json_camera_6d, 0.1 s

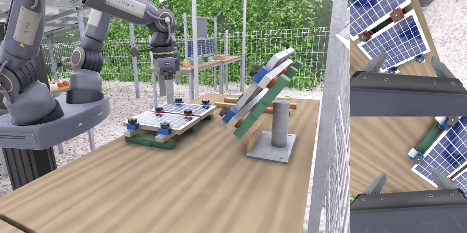R -28 -65 821, 6 96 29, -22 -27 94, 110. L -17 -165 1146, 6 96 28, -46 -22 86, 110. Base. Camera 362, -5 -96 -29
{"right": {"position": [-0.028, -0.065, 0.821], "rotation": [-0.973, 0.125, -0.197, -0.224, -0.268, 0.937], "gripper": 0.110}, "left": {"position": [-0.017, -0.165, 1.146], "rotation": [-0.887, 0.182, -0.425, -0.458, -0.222, 0.861], "gripper": 0.110}, "base": [0.000, 0.000, 0.000]}

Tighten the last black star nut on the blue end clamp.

{"right": {"position": [-0.027, -0.066, 0.820], "rotation": [-0.962, 0.128, -0.240, -0.266, -0.260, 0.928], "gripper": 0.110}, "left": {"position": [-0.017, -0.165, 1.146], "rotation": [-0.887, 0.182, -0.425, -0.458, -0.222, 0.861], "gripper": 0.110}, "base": [0.000, 0.000, 0.000]}
